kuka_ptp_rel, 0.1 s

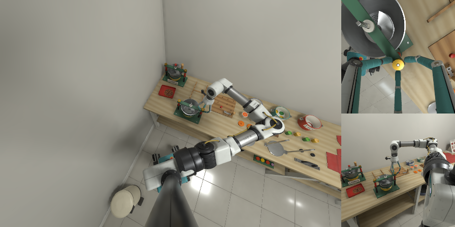R joints 42 93 -41 113 -88 88 -51, 366 -434 991, 0 0 -100, -32 -95 0, 34, tips 0 -23 200, 20 12 200, -20 11 200. Torso joints 389. Camera 47 -31 1891, 38 -12 -92, -32 -95 -1

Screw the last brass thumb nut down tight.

PTP_REL {A1 -0.18, A2 -0.01, A3 0.24, A4 -0.04, A5 0.04, A6 0.07, A7 -12.69}
GRIP(34.1)
